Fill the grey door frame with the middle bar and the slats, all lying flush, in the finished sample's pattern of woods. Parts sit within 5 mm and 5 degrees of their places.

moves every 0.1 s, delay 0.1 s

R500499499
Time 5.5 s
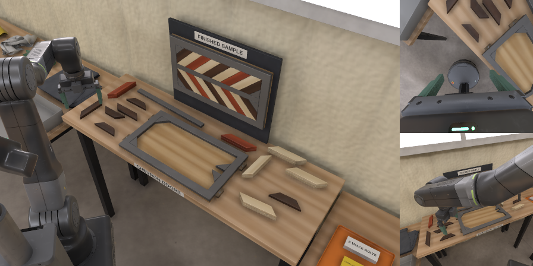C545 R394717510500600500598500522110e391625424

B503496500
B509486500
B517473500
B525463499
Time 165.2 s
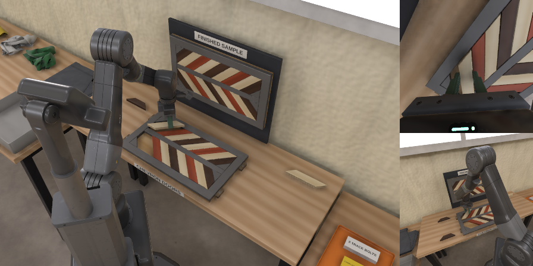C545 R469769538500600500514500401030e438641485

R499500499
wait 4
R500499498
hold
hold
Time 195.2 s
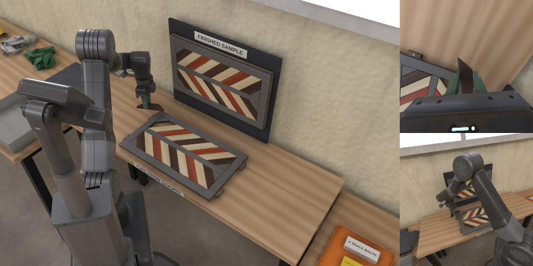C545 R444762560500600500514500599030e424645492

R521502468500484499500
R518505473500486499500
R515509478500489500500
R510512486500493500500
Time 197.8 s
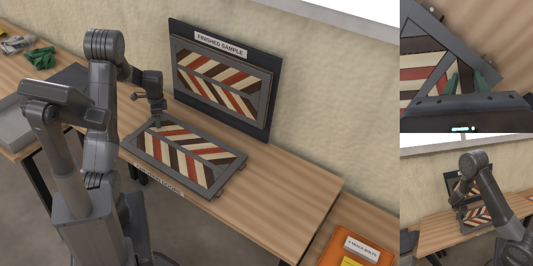C545 R455773544500600500486500599039e431644490

R500499499
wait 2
R499495499
R499489499500500500540
R499479498500500500540
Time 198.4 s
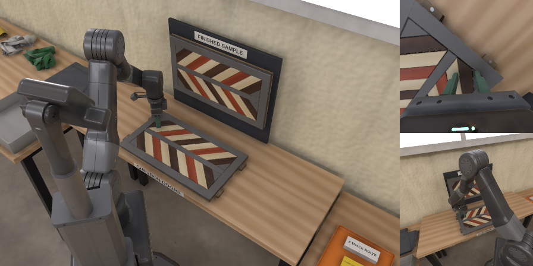C545 R455773544500600500486500599039e431643490

R498470495500500500540
R494463486500500500540
R490461477500500500533
R485464468
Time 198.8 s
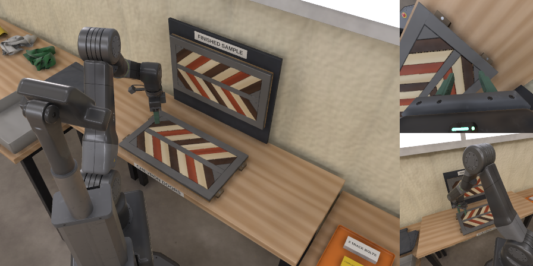C545 R454761542500600500486500599069e429637481

R482470461
R481474458
R481475459500500500500
R483477463
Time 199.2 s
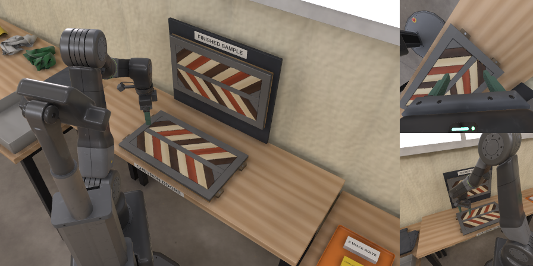C545 R447747526500600500486500599080e425627460

R486481468
R488485474
R491488480
R494491487
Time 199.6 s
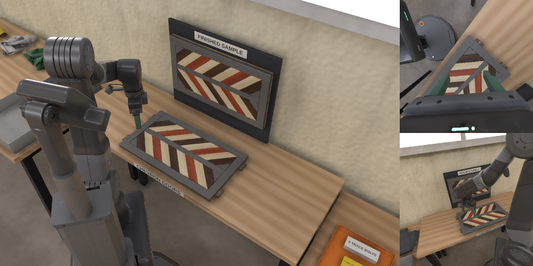C545 R441739512500600500486500599080e422623442

R496495491
R497497495
R498498497
hold
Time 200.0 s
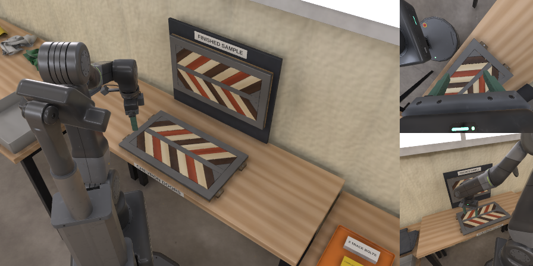C545 R439736508500600500486500599080e422622436

hold
hold
hold
hold
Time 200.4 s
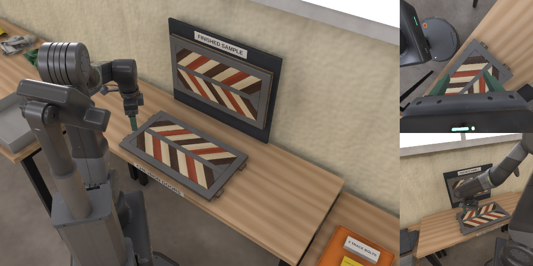C545 R439736507500600500486500599080e422622435

hold
hold
hold
hold
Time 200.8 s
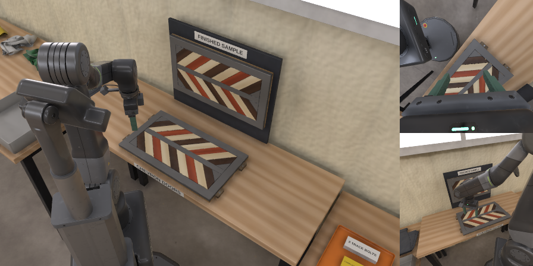C545 R439736507500600500485500599080e422622436

done
